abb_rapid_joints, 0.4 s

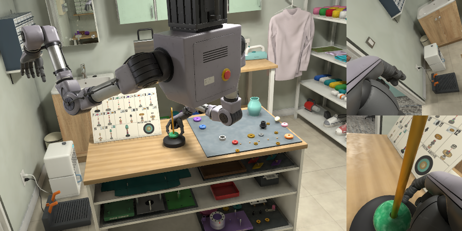R joints 1 6 93 36 -67 -15, 456 -203 54, -15 34 -93, 95 31 -4, 42, tips 15 7 121, 24 84 122, 5 44 65, -12 41 58, -27 39 53. L joints 57 26 95 27 -114 3, 593 425 535, 0 0 -100, -100 0 0, 96, tips 15 12 123, 26 -105 124, 5 -106 125, -16 -106 122, -40 -102 103. Torso joints 801. Base. Camera -851 791 901, 73 -55 -41, -63 -77 -8
T_ROB_R: MoveAbsJ [1.1,6.2,93.1,36.3,-66.5,-15.4], vmax, fine, tool0;
T_ROB_R: g_MoveTo 41.6;
T_ROB_R: Set_thumb [14.5,7.4,121.2];
T_ROB_R: Set_index [24.0,84.4,121.9];
T_ROB_R: Set_middle [5.0,43.6,65.2];
T_ROB_R: Set_ring [-11.6,41.1,58.4];
T_ROB_R: Set_little [-27.4,38.9,52.7];
T_ROB_L: MoveAbsJ [56.8,26.4,95.2,27.4,-114.4,2.6], vmax, fine, tool0;
T_ROB_L: g_MoveTo 96.0;
T_ROB_L: Set_thumb [15.0,12.0,123.1];
T_ROB_L: Set_index [25.9,-105.4,124.4];
T_ROB_L: Set_middle [5.0,-106.2,125.3];
T_ROB_L: Set_ring [-16.1,-106.4,121.7];
T_ROB_L: Set_little [-39.7,-102.0,103.2];
Set_torso [800.9];
Set_base [0.0,0.0,0.0];

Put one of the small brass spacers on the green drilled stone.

T_ROB_R: MoveAbsJ [-9.4,10.9,103.1,32.0,-58.7,1.1], vmax, fine, tool0;
T_ROB_R: g_MoveTo 23.9;
T_ROB_R: Set_thumb [15.4,21.3,108.1];
T_ROB_R: Set_index [22.8,72.1,109.4];
T_ROB_R: Set_middle [5.0,43.3,74.2];
T_ROB_R: Set_ring [-11.7,39.8,65.8];
T_ROB_R: Set_little [-26.6,37.6,59.3];
T_ROB_L: MoveAbsJ [56.7,26.5,95.3,27.5,-114.5,2.6], vmax, fine, tool0;
